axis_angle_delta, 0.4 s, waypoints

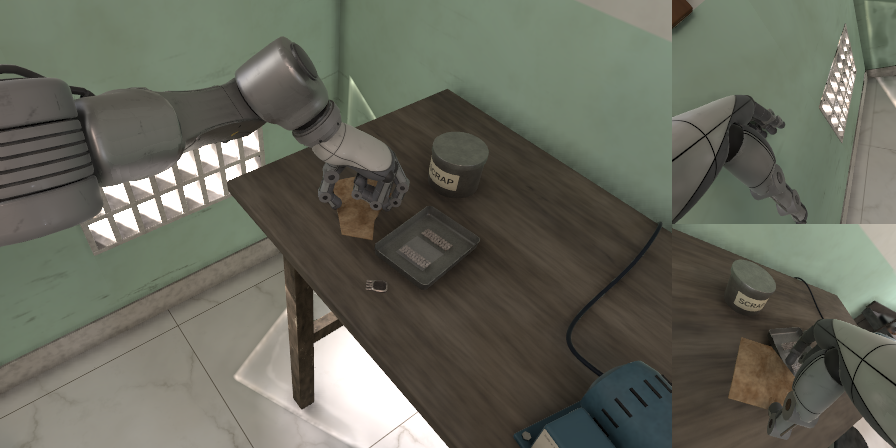R 570 -806 54, -1 1 -100, 6 -100 -1, 37, tips 13 14 127, 16 87 126, 7 48 70, -11 46 62. L 570 -54 79, 0 0 -100, -100 0 0, 104, tips 9 10 133, 25 -112 135, 6 -113 135, -11 -113 131. Camera -2 -846 600, 69 9 -72, 16 -99 2

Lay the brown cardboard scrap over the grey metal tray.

right position: -1.5 -6.2 -0.5; rotation: -0.01 -0.03 1.00 17.6; gripper: 2.2; thumb: 0.0 0.7 -0.1; index: 0.1 -0.8 -0.2; middle: 0.0 0.0 0.0; ring: 0.0 -0.1 0.0
left position: 0.0 0.0 0.0; rotation: -0.53 -0.84 -0.12 0.1
